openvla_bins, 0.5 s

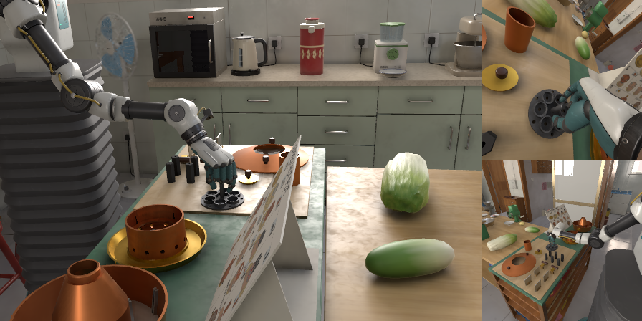R -51 69 1272, 4 93 36, 87 15 -48, 19, tips 15 23 124, 15 71 126, 6 44 74, -10 40 66, -21 39 59. Base. Camera 567, -4 -93 -36

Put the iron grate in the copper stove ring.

128 128 128 128 128 128 32 128 131 128 128 123 128 128 128 128 128 128 128 128 128 128 128 128 128
